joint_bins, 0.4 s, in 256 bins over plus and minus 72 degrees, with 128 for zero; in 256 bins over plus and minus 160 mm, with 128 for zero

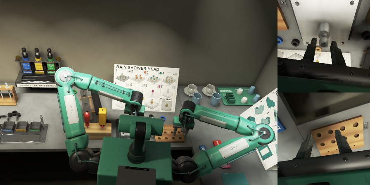R joints 137 63 -112 140 -62 88 -107, 342 -252 115, 1 0 -100, 0 100 0, 50. L joints 130 22 -104 124 108 -73 93, 421 20 127, 25 -1 -97, 7 100 1, 32. Torso joints 476. Base. Camera -611 53 1306, 73 -3 -69, 5 -99 9

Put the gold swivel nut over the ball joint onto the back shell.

128 128 128 128 128 128 128 116 135 144 133 124 142 115 112 125 127 128 128 128
